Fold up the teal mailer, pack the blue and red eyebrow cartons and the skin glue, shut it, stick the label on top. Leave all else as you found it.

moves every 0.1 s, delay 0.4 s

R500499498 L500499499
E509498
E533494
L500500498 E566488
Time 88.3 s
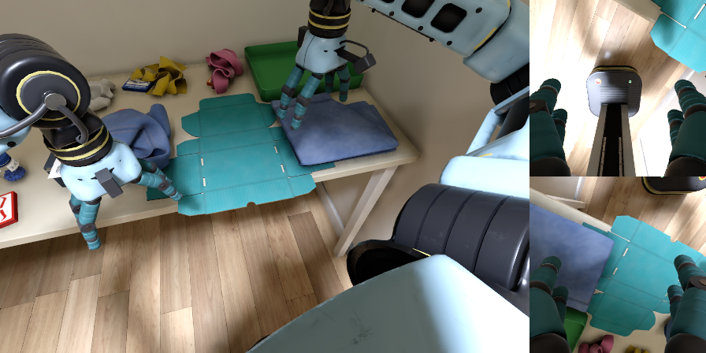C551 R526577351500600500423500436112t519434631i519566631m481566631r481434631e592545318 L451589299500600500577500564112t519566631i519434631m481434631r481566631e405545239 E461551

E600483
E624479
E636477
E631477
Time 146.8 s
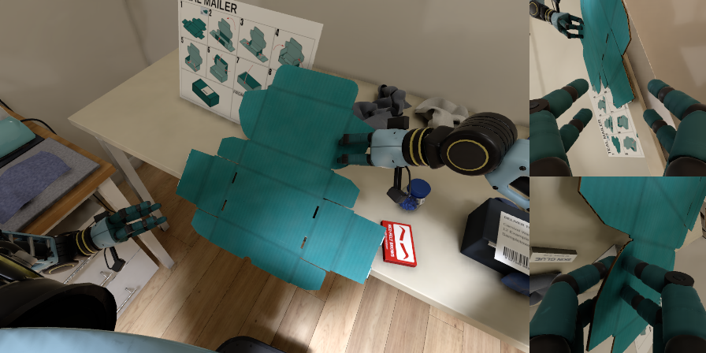C552 R546597339449565556414459470000t519495630i519511630m481510630r481492629e618566246 L437636324591493541484585551060t519538631i519462631m481463631r481538631e387568275 E520552

R484499509 L521476510513502526500
R487499506 L523477510512502526500
R493499503m500493498r500512494 L525478511512502525500
L526478511511502524500
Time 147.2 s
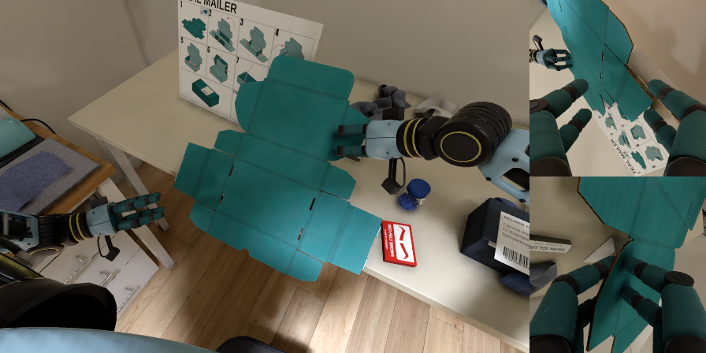C552 R542596342450565558414460469000t519495630i519511630m481510630r481492629e616566249 L441629326590515540461567563060t519538631i519462631m481462631r481538631e386549277 E520552

L528479511509502524500
R500500499 L529480510508501523500
L530481510507501523500
L530481510505500522500
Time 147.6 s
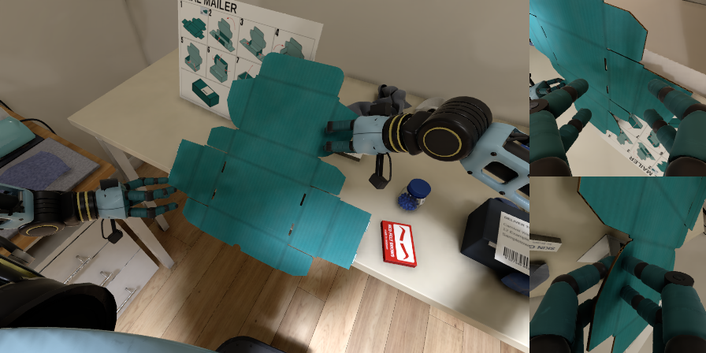C552 R538596344450564558414460470000t519495630i519511630m481510630r481492629e613566252 L449622330584535542445543572060t519538631i519462631m481462631r481538631e388534276 E520552

L530482509503499521500
L531483506502499520500
L532485503500498519500
L533486501498497518500
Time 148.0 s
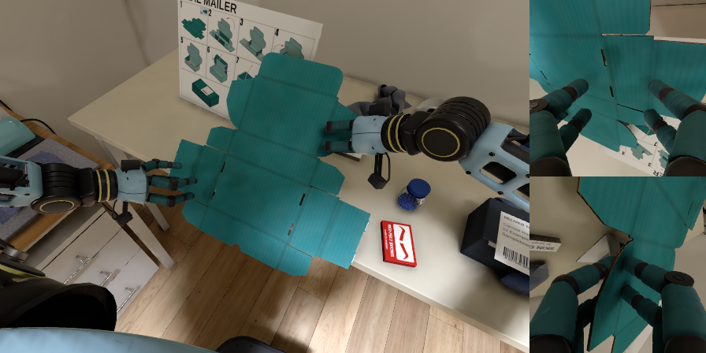C552 R538596344450564558414460470000t519495630i519511630m481510630r481492629e613566252 L459616334572553545437521575060t519538631i519462631m481462631r481538631e389527272 E520552

L532486501496495517500
L530487499495493516500
L529488496493492515500
L528489492491490514500
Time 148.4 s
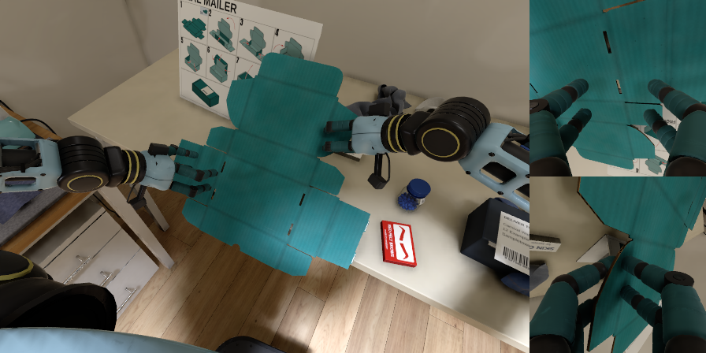C552 R538596344450564558414460470000t519495630i519511630m481510630r481492629e613566252 L469611336558567547433506574060t519538631i519462631m481462631r481538631e385539269 E520552

L526491488488488513500
L525492484486485512500
L524494480483483511500
L520495479484483510500
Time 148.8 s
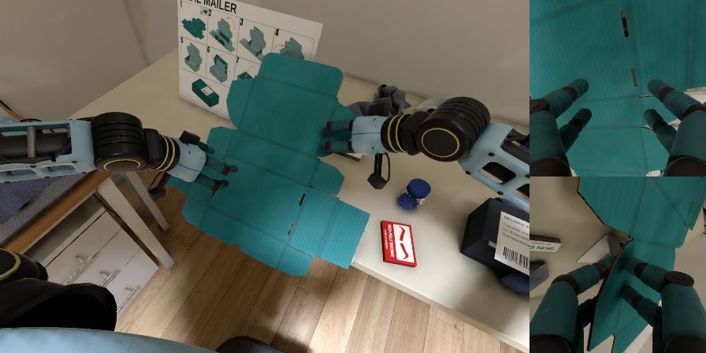C552 R538596344450564558413460470000t519495630i519511630m481510630r481492629e613566252 L479608335541579545426499568060t519538631i519462631m481462631r481538631e387553280 E520552

L513497484
hold
hold
hold
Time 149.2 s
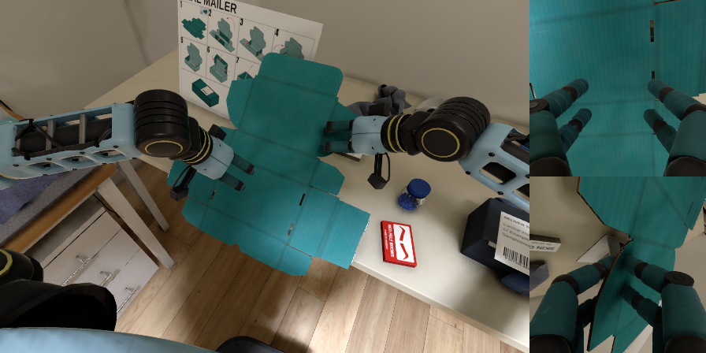C552 R538596344450564558413460470000t519495630i519511630m481510630r481492629e613566252 L487606330523591536415500553060t519538631i519462631m481462631r481538631e400568296 E520552

hold
hold
hold
R498498500500501501500 L504511508
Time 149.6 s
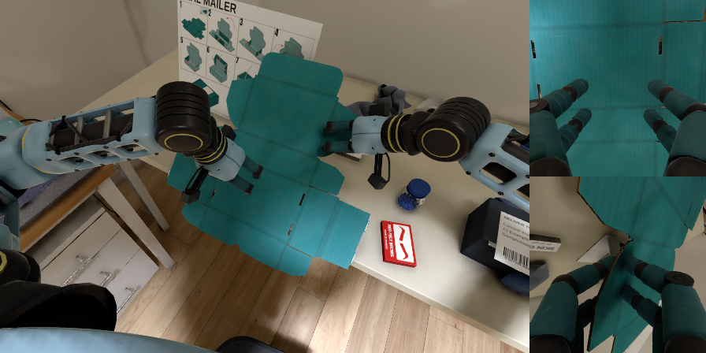C552 R538596344450564558414460470000t519495630i519511630m481510630r481492629e613566252 L488605328518593533413500549060t519538631i519462631m481462631r481538631e404571299 E520552

R497498501500502502500 L507522516
R497498501 L510528520
L510527519500500500500
R500500500502501500500t500506497i500489495m500492496 L509521515501500499500
R501502500503501499500 L507517512503500499500
R501506502504501498500 L506514509505500497500
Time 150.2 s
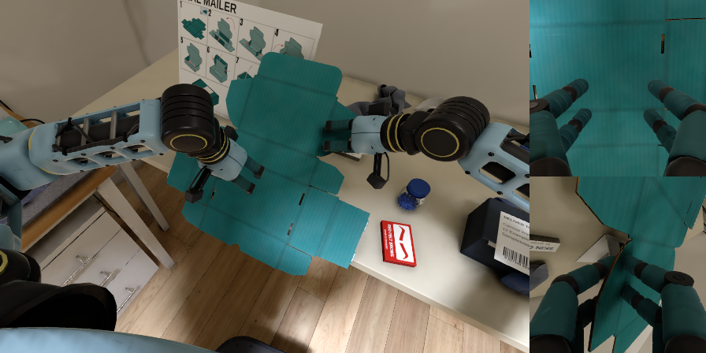C552 R537596344450564558414459471000t519494630i519511630m481510630r481493629e613566253 L489610331518593532413500549060t519538631i519462631m481462631r481538631e406574300 E520552

R502508503504501497500 L505513508507500496500
R502510503505501497500i500491496 L504513506508500495500
R501510502506500497500 L503511504509500495500
R501511500507500497500 L501510502509499495500
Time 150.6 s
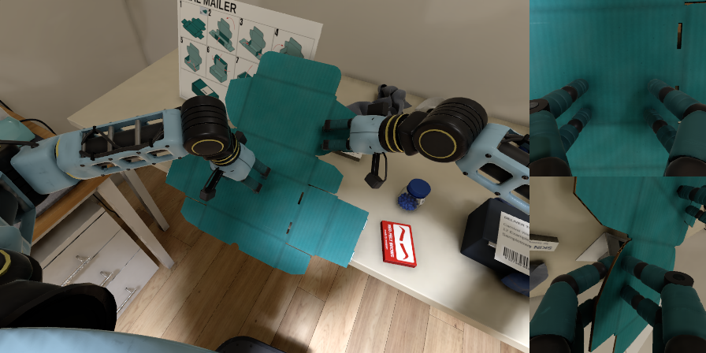C552 R537596344450563560413459471000t519494630i519510629m481510630r481493628e613567252 L492617336519592533413500549060t519538631i519462631m481462631r481538631e408577300 E520552

R500512499507500496500 L501509501510500495500
R499513499507500496500 L500510501510500494500
R498513499506500496500 L500510500511500493500t500499500i500499500
R498512497506500496500e500506497 L499509500511500493500
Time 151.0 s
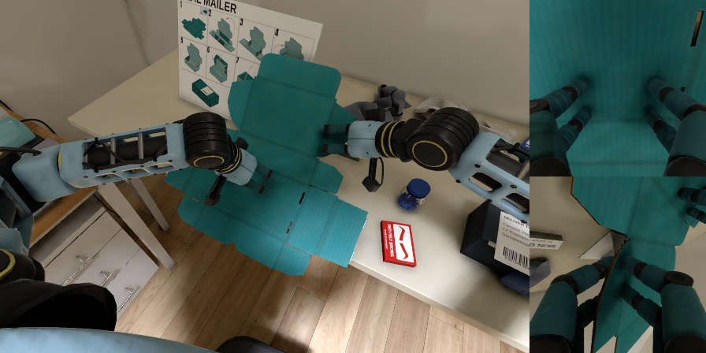C552 R538599346453561564412464469000t519494630i519510629m481510630r481493628e613569252 L493620339524588542413500549060t519538631i519462631m481462631r481538631e406578298 E520552

R497511496506500496500e500506497 L499509499511500493500
R497509496506500497500 L499508498509500495500
R497507496 L500509498507500496500i500500501
L500510499
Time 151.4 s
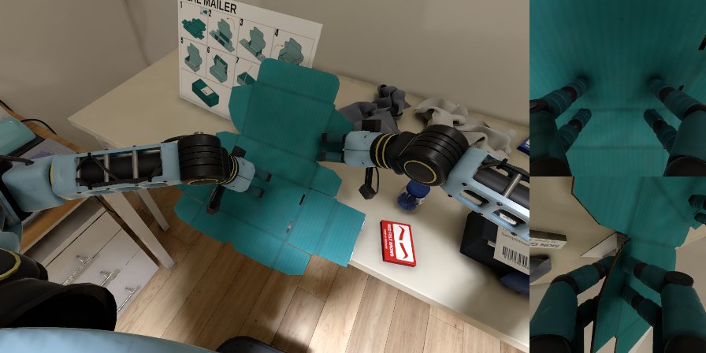C552 R538604346455558568411471466000t519494630i519510629m481510629r481493628e613572251 L493623339529580552413500549060t519538631i519462631m481462631r481538631e402578294 E520552

R498501498 L500511499
L500510500i500499501
L500510500
Li500498501
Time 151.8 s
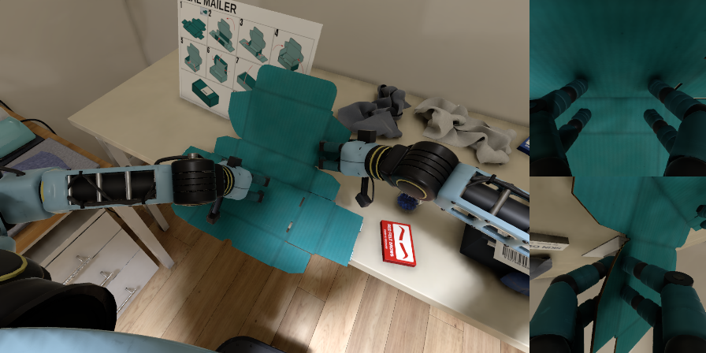C552 R538607345457555571410476464000t519494630i519510629m481510629r481493628e613574250 L493624339533573560413500549060t518539631i519462631m481462631r481538631e400578292 E520552

L500510500500501501500
Lt501498500
hold
Lt501497501
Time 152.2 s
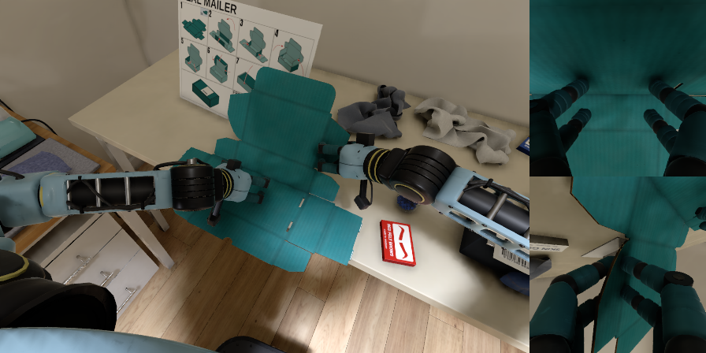C552 R537608345457555571410476464000t519494630i519510629m481510629r481493628e613574250 L493625339534572561413500549060t518539631i519463631m481462631r481538631e400578292 E520552

Rt500503499i500496499m500496499r500505497 L499510500500500501500i500497501
R498499500t500500499i500499500m500499500r500499500
R497499500500499499500t500498500i500502500m500502500r500498500 Lt501497501i500497502
R496498498499497498500t500497500i500504500m500504500r500497500 Li500497502
R496498497498492496500t500488500i500512501m500512501r500490501
R497498495496486494500t500481500i500514501m500515501r500482501 Lt502497500i500496501
R498498494495482492500t500482499i500511501m500511501r500481501
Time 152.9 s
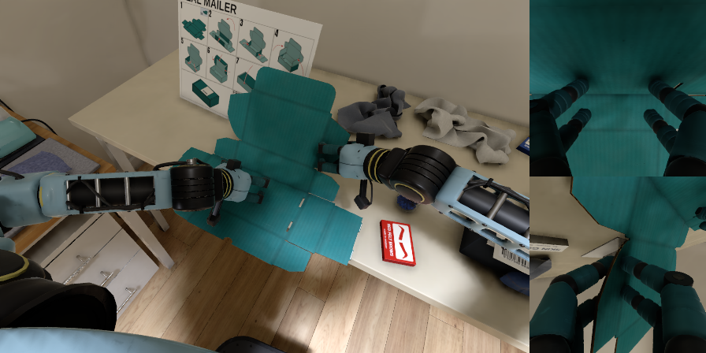C552 R537607345457555571410476464002t519492630i519510630m481510630r481491629e613574250 L493625339534572561413500549060t518539631i519463631m481462631r481538631e400578292 E520552

R499497493495479492500t500490500r500484500 Lt502497500
R499496492494478491500t500499500i500503500m500503500r500489499
R500496492494478491500t500503501r500494500
R500496492494477490500r500499500
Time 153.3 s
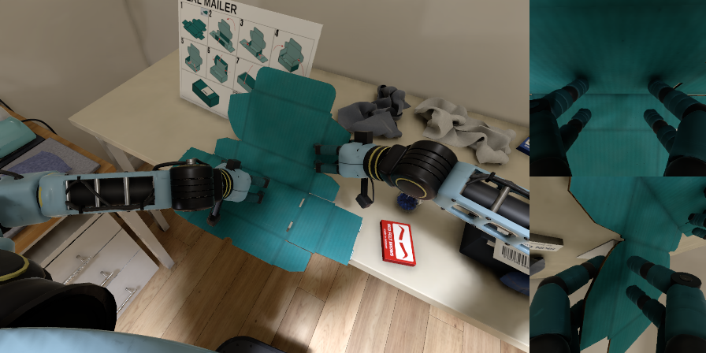C552 R536607344452559565413479455030t519476631i519522630m481522631r481477630e613569252 L493624339534571561413500549060t518538631i519462631m481462631r481538631e400578292 E520552

R500496493494477491500t500503499i500495499m500495499r500502500
R498495492496478490500t500514496i500478493m500477493r500524496
R494493490498481488500t500523492i500465484m500464484r500541488 Lt501497500
R491492486500483485500m500470485r500538487
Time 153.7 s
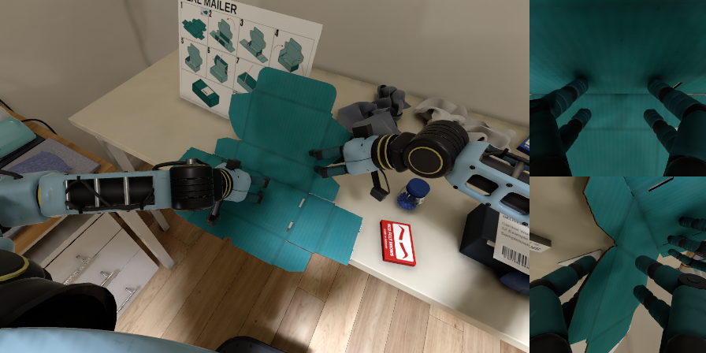C552 R536606341445568548425484436038t519472631i519526631m481526631r481463630e612564255 L493624339535571561413500549060t519538631i519462631m481462631r481538631e400578292 E520552

R490492483501485484500t500510497i500486494m500486494r500520493
R489492481502486483500t500504501i500498502m500499503r500502501
R488492480502487482500t500501502i500502504m500503505r500497503e492479510
R486494479501489482500t500499501i500504503m500506504r500494503e491476511
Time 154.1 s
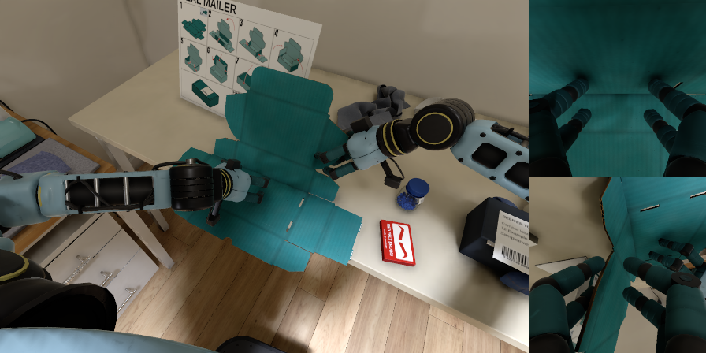C552 R535605337444576532440489420000t519488626i519502623m481501622r481486626e610561258 L493624339534572561413500549060t519538631i519462631m481462631r481538631e400578292 E520552

R486496477501490482500t500500501i500501501m500504502r500497502e491479510
R487499475502492483500i500503502m500504503e492482508 Li500496501
R488501474503493484500t500500501i500504503m500503503r500500501 Lt502497500
R488505475504495485500m500503502r500500501
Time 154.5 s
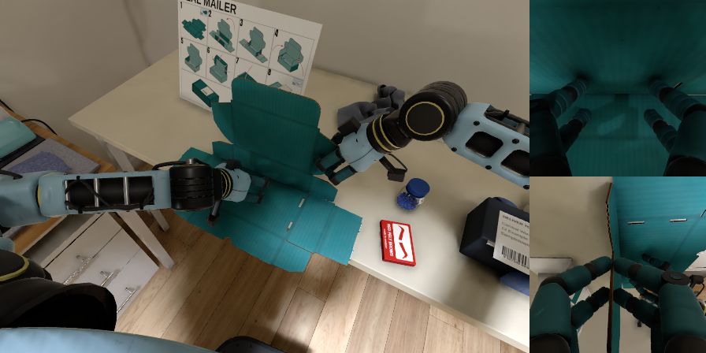C552 R532603331455585526453502412001t519487629i519504626m481502626r481484628e608555261 L493625339535572561413500549060t518538631i519462631m481462631r481538631e400578292 E520552

R488508475505496487500
R487510476506496488500i500502501m500502501 Li500496500
R488512476507495490500r500501500
R491511481506496493500
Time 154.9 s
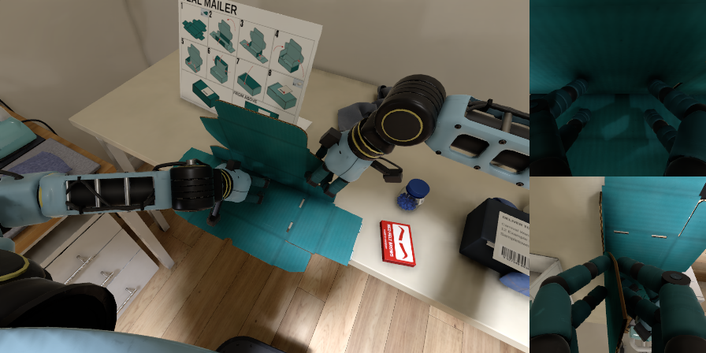C552 R528603322470592525463513408007t519485631i519508629m481507629r481480631e605550263 L493625339535572561413500549060t519538631i519462631m481462631r481538631e400578292 E520552

R494507488m500501500r500501499 Li500497501
R499502499501501500500
R504496511499506505500i500501500m500501500 Lt502498500
R508492520499510509500t500501500 Li500497501
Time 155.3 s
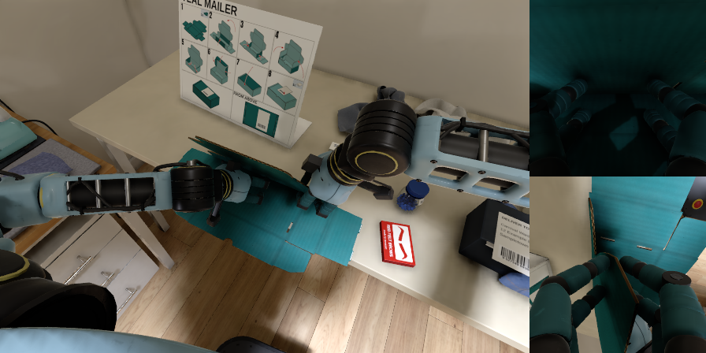C552 R524606314481593531470524408009t519485631i519509630m481509630r481478631e603549265 L493625339534571561413500549060t519537631i519461631m481462631r481538631e400578292 E520552

R511490525499513511500
R516491531499511510500r500501500 Lt502498500
R525493540e506503495
R535501546500503503500t500488500i500516501m500516501r500495501 L501508500496499502500t500494501i500505501m500505500r500495501
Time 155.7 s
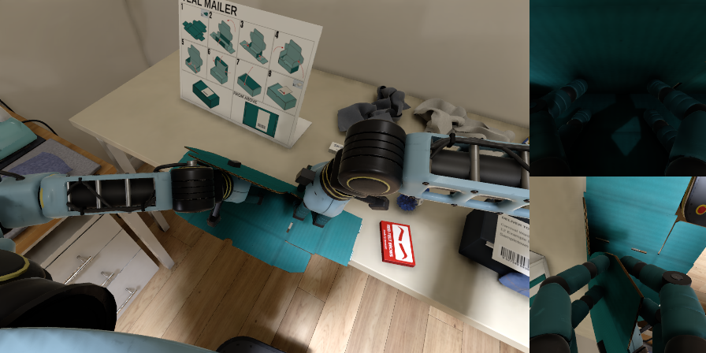C552 R524607315481593533467526409009t519485631i519510630m481510630r481478631e604549265 L493625339534571561413500549060t519538631i519461631m481462631r481538631e400578292 E520552

R542509546t499485500 L501505500490499506500t500495500r500495500
R546515536t499489499r500495500 L501502501485499509500i500505500m500505500r500495500
R547515520t500497500r500497500 L500498502482499510500m500505500r500495500
R545512505t500502500 L498496502481499511500t500495500i500505500
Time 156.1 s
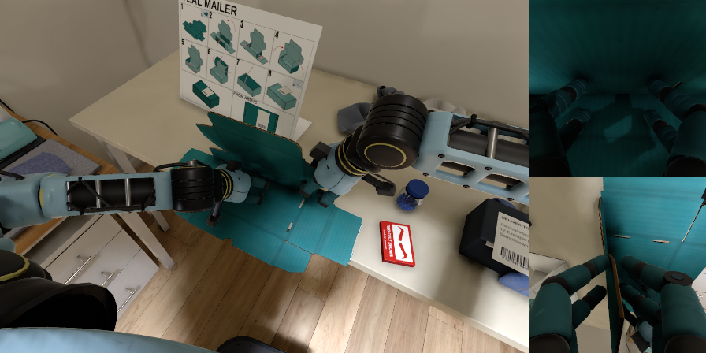C552 R530604326476591534455521413011t519484631i519511630m481511630r481479631e606551263 L493625339535571561413500550060t519538631i519462631m481462631r481538631e400578292 E520552

R539508495 L497495504481499511500i500505500
R530511490499500500500e514502485 L497495506481500511500i500505500
R517518488495500502500r500501500 L496498507481500510500t500489497i500518496m500519495r500481495
R508525487491501503500 L496500508481499510500t500499500i500503500m500501500r500500499
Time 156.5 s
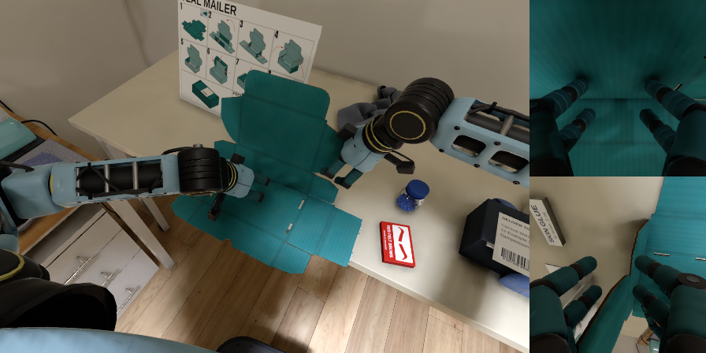C552 R545608336475591534455520413038t518472631i519526631m481526631r481473631e609554258 L493626339527584548412500548053t518533631i519464631m481468631r481532631e405579296 E520552

R502528486489501503500 L496501509481499510500i500498501r500504501
R500529485489500503500 L496501509481499511500r500509502
R500530485489500504500 L496501508481499511500
R500525487491500503500 L497503506485500509500m500498500
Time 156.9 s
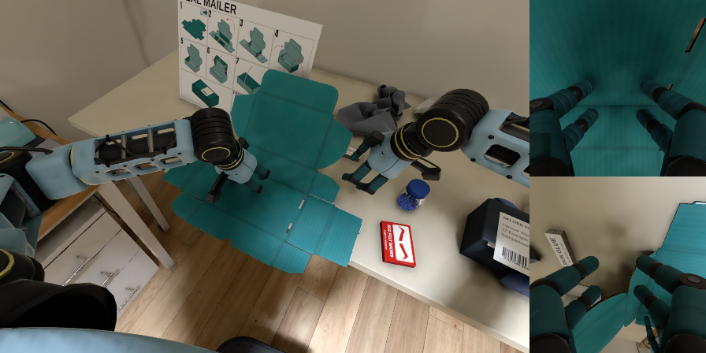C552 R554612334474591532454517413037t518473631i519526631m481526631r481473631e613555254 L491624341515595528412500548034t518525630i519475630m481477630r481522630e412579302 E520552

R500515491494500502500 L498507503491500506500
L499511500
L499515499
R500500499 L499513499
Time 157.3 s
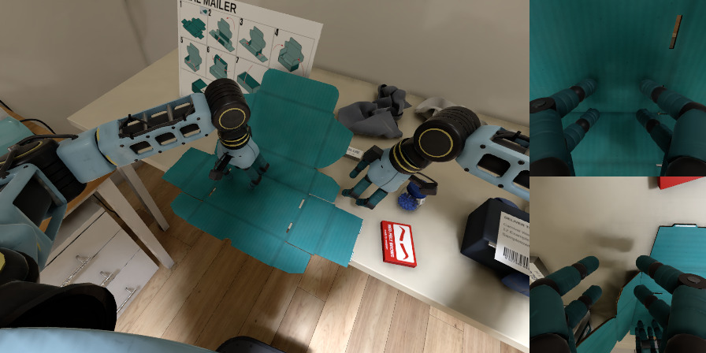C552 R554622329471594520453504412037t518473631i519526631m481526631r481474631e612559254 L490625344503600506412500547043t518530631i519470631m481471631r481530631e421579307 E520552

L499511499
hold
Lr500499500
hold
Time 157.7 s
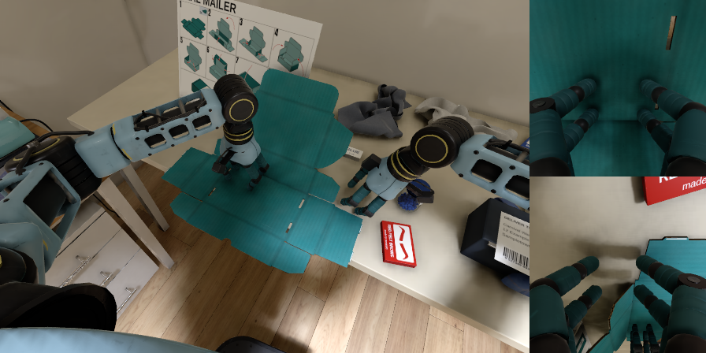C552 R554624327470594516453500412037t518473631i519526631m481526631r481474631e612560255 L490627344500600500412500547043t518530631i519471631m481470631r481530631e423580308 E520552

hold
Li500498501m500499501
Lt500501501
R499500502 Lm500498501
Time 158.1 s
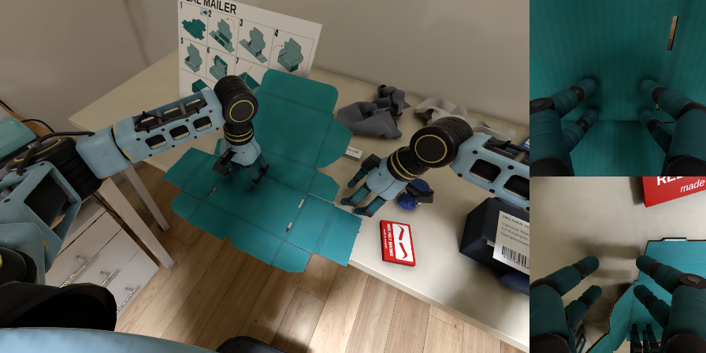C552 R555625328470594516453500412037t518473631i519526631m481526631r481474631e612560256 L490627345500600500412500547043t518530631i519471631m481471631r481531631e423580309 E520552

Lt501501501
hold
Lr500498500
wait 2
R488500505 Lr500498501
R477501508 Li500497502
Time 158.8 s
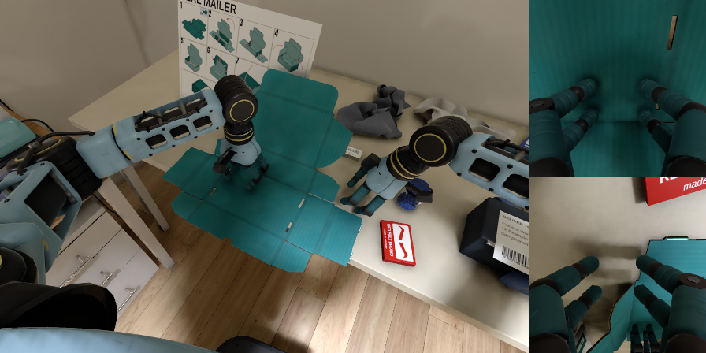C552 R554625328470594516453500412037t518473631i519526631m481526631r481474631e612561256 L490627345500600500412500547043t519530631i519471631m481471631r481530631e423580309 E520552

R469501508 Lm500497501
R469500505e485498515
R474500495e493496507 Lt500502501m500497501
R480499485
R483497477
R483493476 Lr500499500
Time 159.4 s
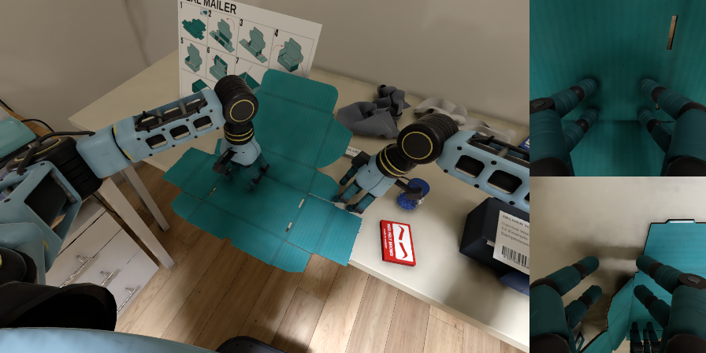C552 R547625330470594516453500412037t518473631i519526631m481526631r481474631e607561261 L490627345500600500412500547043t519529631i519470631m481470631r481530631e423580309 E520552

R479490481 Li500497501
R474490487 Lt500503500
R471492496
R471495505
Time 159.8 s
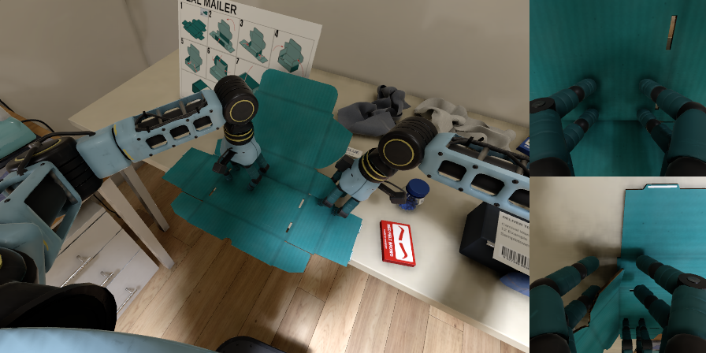C552 R540624325470594517453501412037t518473631i519526631m481526631r481473631e608560260 L490628345500600500412500547043t519529631i519470631m481470631r481530631e423580309 E520552

R473499513 Li500496501
R476503519r500503499 Lm500496501
R481506521
R486507521
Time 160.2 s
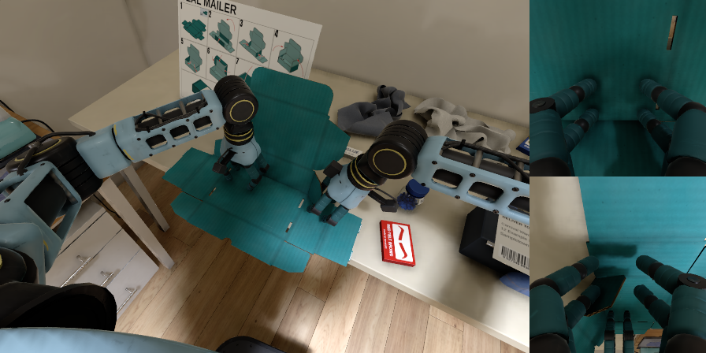C552 R532621321470594517453501412037t518473631i519526631m481526631r481472632e604559263 L490628345500600500412500547043t519530631i519471631m481471631r481530631e423580309 E520552

R492505515e486501509 Li500496501
R497502506r500499500e496497503
R508497489
R520492473r500498501 Li500496501
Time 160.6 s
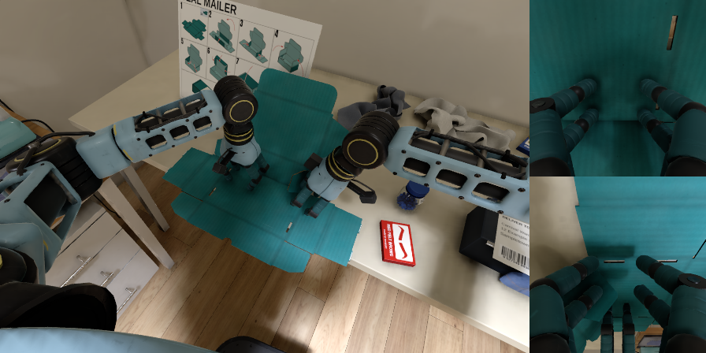C552 R525622327470594516453500411037t518473631i519526631m481526631r481475630e597561269 L490628345500600500412500547043t519530631i519470631m481470631r481530631e423580309 E520552

R536492465r500498501 Lr500499500
R542494462500500499500r500498501 Lt499504501i500496501
R525492458502497495500
R498489453505494490500 Lm500496501
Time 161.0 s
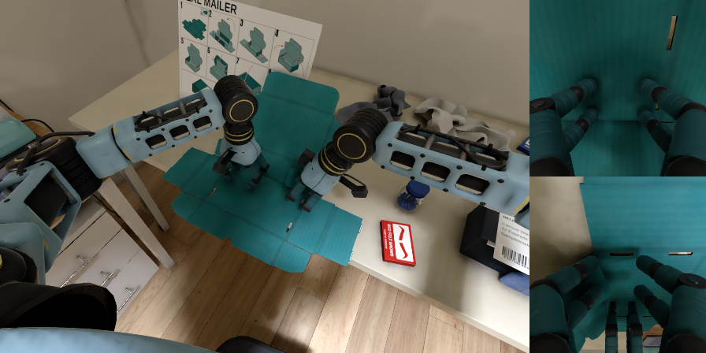C552 R525622328470594516453500412037t518473631i519526631m481526631r481475630e599559267 L490627345500600500412500547043t519529631i519470631m481470631r481530631e423580308 E520552

R469490455508492486500e490482511
R451495461509491484500 Li500495501
R442499468510491484500
R439501472510491484500 Lm500495501
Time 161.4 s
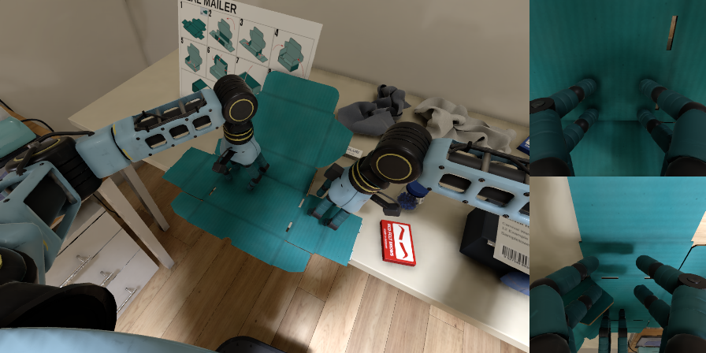C552 R535619315472594518455504411037t518474631i519526631m481526631r481473631e610556258 L489627345500600500412500547043t518530631i519471631m481470631r481530631e422580309 E520552

R439503473510491484500 Lt500504501
R442509475510491484500 Li500495501
R457527482510491485500
R474541492510492486500
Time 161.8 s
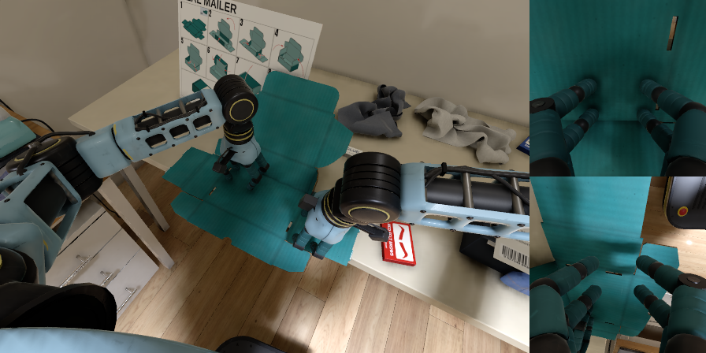C552 R520617302487595527466521408037t518474631i519526631m481526631r481473631e597551269 L490627345500600500411500546043t518530631i519471631m481470631r481530631e423580309 E520552

R494537511506501490500 Li500495501
R506520526503510495500
R509501526500512499500 Lr500501500
R507489517499509500500 Lt500505500
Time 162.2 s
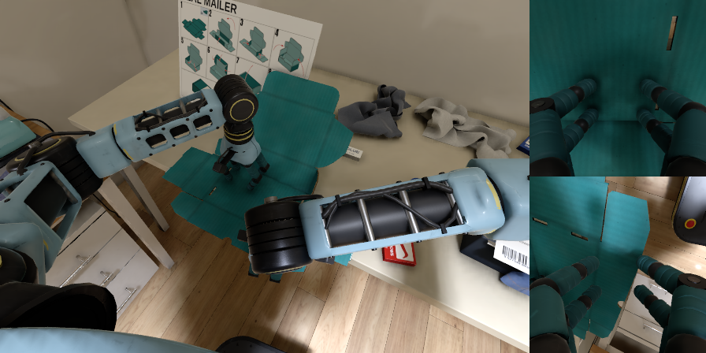C552 R503622295502593538481537409037t518474631i519526631m481526631r481473631e574552279 L490627345500600500411500546043t518529631i519470631m481470631r481529631e424580309 E520552

R504480510498505501500i500495499
R503476510498505501500i500492499
R503474513497508501500i500489499 Lt500504501
R504475517497511501500i500488498m500497499 Li500494502
